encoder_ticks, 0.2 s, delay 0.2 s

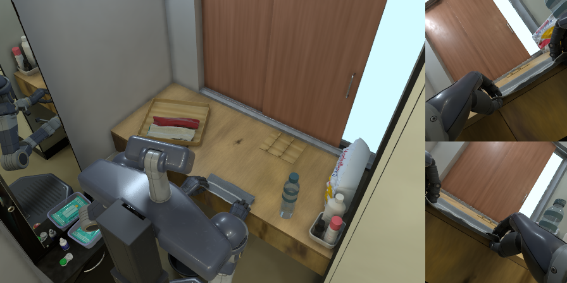R joints -17 -23 -15 97 -124 -24 125, 431 -37 806, 75 19 -63, 63 6 77, 7, tips 15 35 125, 21 58 125, 4 57 126, -13 54 123, -28 54 110. L joints -52 -37 22 103 62 25 -40, 427 154 807, 74 -19 -65, -65 7 -76, 4, tips 15 -37 124, 21 -55 126, 4 -56 125, -13 -53 122, -28 -56 109. Torso joints 553. Base. Camera -413 -544 2235, 55 43 -72, 60 -80 -1
1856,1791,1879,3157,639,1775,3476,7,15,35,125,21,58,125,4,57,126,-13,54,123,-28,54,110,1452,1629,2297,3221,2750,2335,1595,4,15,-37,124,21,-55,126,4,-56,125,-13,-53,122,-28,-56,109,553,0,0,2048

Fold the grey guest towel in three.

1865,1791,1876,3162,650,1787,3464,0,15,44,125,21,50,125,4,49,125,-13,47,121,-27,49,109,1453,1631,2297,3221,2751,2334,1593,0,15,-45,125,21,-47,125,4,-48,126,-13,-47,122,-28,-50,109,553,0,0,2048
